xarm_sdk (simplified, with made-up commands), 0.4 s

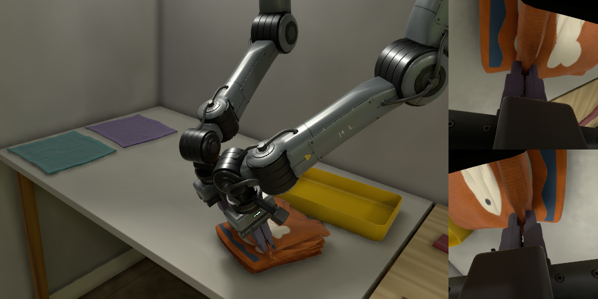R 217 -75 78, -44 3 -90, 90 -5 -44, 7. L 224 53 78, -44 3 -90, -90 4 44, 6. Base. Camera 748 590 612, -55 -73 -40, -81 58 6
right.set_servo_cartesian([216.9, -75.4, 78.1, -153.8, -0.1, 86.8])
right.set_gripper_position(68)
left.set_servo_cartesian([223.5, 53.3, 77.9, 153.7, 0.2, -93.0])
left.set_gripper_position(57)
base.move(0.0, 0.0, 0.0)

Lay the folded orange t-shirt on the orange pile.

right.set_servo_cartesian([223.5, -73.3, 71.1, -152.0, 0.3, 85.4])
right.set_gripper_position(42)
left.set_servo_cartesian([233.3, 55.0, 70.9, 152.0, 0.3, -94.4])
left.set_gripper_position(37)
base.move(0.1, 0.0, 0.0)
